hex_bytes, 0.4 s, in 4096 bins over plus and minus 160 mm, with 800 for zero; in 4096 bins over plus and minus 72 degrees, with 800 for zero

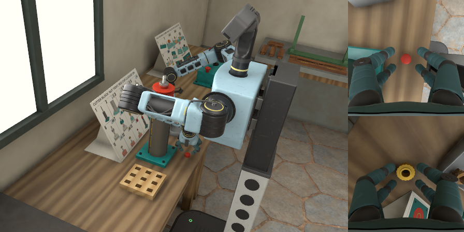R 57 924 1519, 0 100 0, 48 0 -88, 37, tips 18 -27 131, 19 27 131, -19 27 131, -19 -27 131. L 166 901 1172, 12 91 40, 96 0 -28, 39, tips 19 27 131, 19 -27 131, -19 -28 131, -19 27 131. Base. Camera 954, 6 53 85, 99 -11 0

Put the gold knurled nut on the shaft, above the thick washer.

8047FB84E800800800ABC800800800800800800800800800800800800800800800800800800A6C800800800800800800800800800800800800800800800
